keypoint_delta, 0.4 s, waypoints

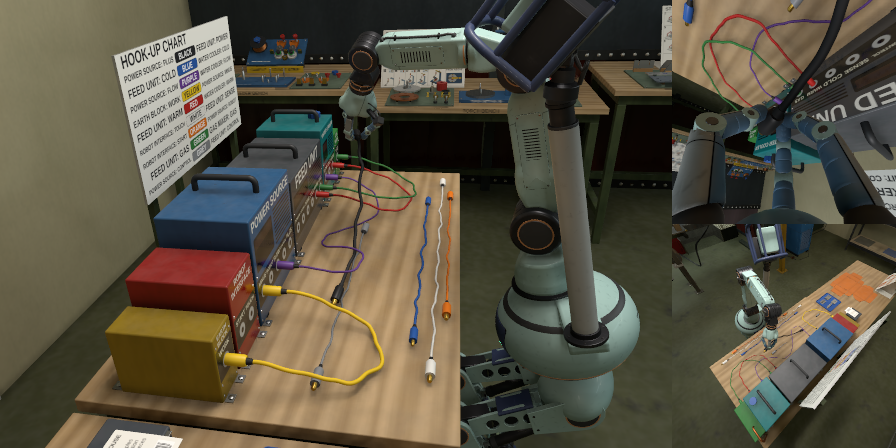R 21 457 1410, -16 90 40, -99 -14 -7, 10, tips 0 -29 145, 5 2 147, -4 2 146. Base. Camera 719, -2 46 89, 100 5 0

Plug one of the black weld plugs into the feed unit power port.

R519426516501503502464498480t500528487i466481465m534481467 B500500500
